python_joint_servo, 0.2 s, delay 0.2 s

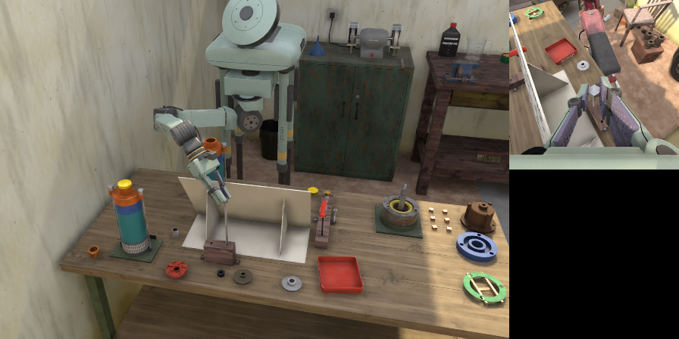R joints 60 97 -73 97 -63 64 -22, 806 51 286, 35 62 -70, 87 -50 -1, 18. Torso joints 618. Base. Camera 1957 408 1142, -83 -18 -53, -21 98 0
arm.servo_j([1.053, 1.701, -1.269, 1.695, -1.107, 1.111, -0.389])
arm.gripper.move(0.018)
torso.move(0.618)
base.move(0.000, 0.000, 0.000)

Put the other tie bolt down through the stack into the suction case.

arm.servo_j([1.019, 1.791, -1.141, 1.562, -1.001, 1.231, -0.416])
arm.gripper.move(0.008)
